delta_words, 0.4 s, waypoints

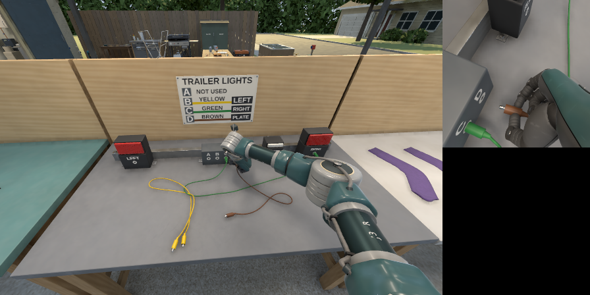R 71 552 581, -36 86 36, 93 35 10, 2, tips 18 34 106, 18 57 108, 7 45 63, -10 42 56, -22 42 51. Base. Camera 591, 0 61 80, 100 0 0

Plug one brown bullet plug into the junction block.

R down 3 away 3 cw 3 close 2t500505497i501493496m500500500r500499500l500500500 B500500500
